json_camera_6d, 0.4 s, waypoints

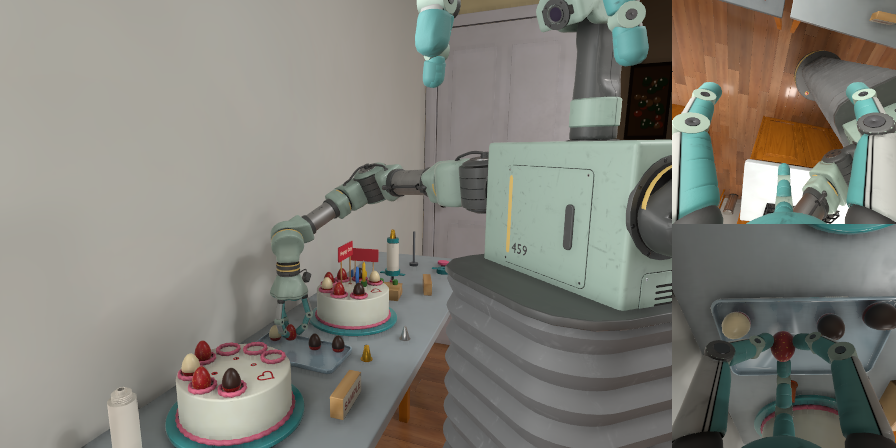R -117 272 1134, 2 98 18, 56 14 -82, 26, tips 0 -22 146, 17 10 147, -18 10 146. L 109 -117 300, 2 98 18, -30 -17 94, 142, tips 0 82 147, 71 -41 147, -71 -41 147. Base. Camera 522, -2 -98 -18
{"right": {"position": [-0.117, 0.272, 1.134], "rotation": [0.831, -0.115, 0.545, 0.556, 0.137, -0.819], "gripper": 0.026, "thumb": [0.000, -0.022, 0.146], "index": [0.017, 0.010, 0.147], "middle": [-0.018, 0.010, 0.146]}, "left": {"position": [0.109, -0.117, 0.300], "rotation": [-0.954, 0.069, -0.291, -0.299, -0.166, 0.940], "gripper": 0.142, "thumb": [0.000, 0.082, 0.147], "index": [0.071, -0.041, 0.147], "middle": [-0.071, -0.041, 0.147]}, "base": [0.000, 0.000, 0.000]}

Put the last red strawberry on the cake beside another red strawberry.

{"right": {"position": [-0.182, 0.226, 1.002], "rotation": [0.730, -0.136, 0.670, 0.683, 0.115, -0.721], "gripper": 0.011, "thumb": [0.000, -0.018, 0.145], "index": [0.012, 0.007, 0.144], "middle": [-0.013, 0.008, 0.144]}, "left": {"position": [0.108, -0.117, 0.299], "rotation": [-0.954, 0.069, -0.291, -0.299, -0.167, 0.940], "gripper": 0.142, "thumb": [0.000, 0.082, 0.147], "index": [0.071, -0.041, 0.147], "middle": [-0.071, -0.041, 0.147]}, "base": [0.000, 0.000, 0.000]}
